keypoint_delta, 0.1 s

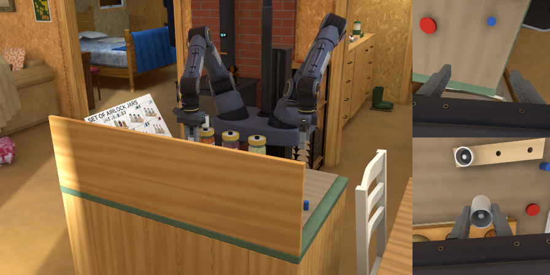R -80 625 1651, 0 100 -1, -85 0 52, 31. L 368 622 1582, 0 100 0, 37 0 93, 92. Base. Camera 783, -1 35 94, 100 3 0

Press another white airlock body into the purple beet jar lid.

R542476522475499516525499486 L500500500
